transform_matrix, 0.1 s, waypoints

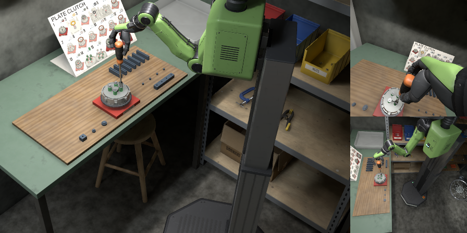R 500 -214 1161, 15 21 -97, 82 -57 0, 52, tips 15 13 124, 24 80 125, 6 80 125, -10 40 66. Base. Camera -8 1325 2317, 12 -72 -69, -98 -20 4
matrix: 0.550 0.822 0.150 0.500 0.794 -0.570 0.210 -0.214 0.258 0.004 -0.966 1.161; gripper: 0.052; thumb: 0.015 0.013 0.124; index: 0.024 0.080 0.125; middle: 0.006 0.080 0.125; ring: -0.010 0.040 0.066
base: 0.000 0.000 0.000

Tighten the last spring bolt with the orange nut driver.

matrix: 0.407 0.912 0.055 0.501 0.905 -0.411 0.108 -0.213 0.121 0.006 -0.993 1.162; gripper: 0.053; index: 0.024 0.081 0.126; middle: 0.005 0.080 0.125; ring: -0.010 0.041 0.065
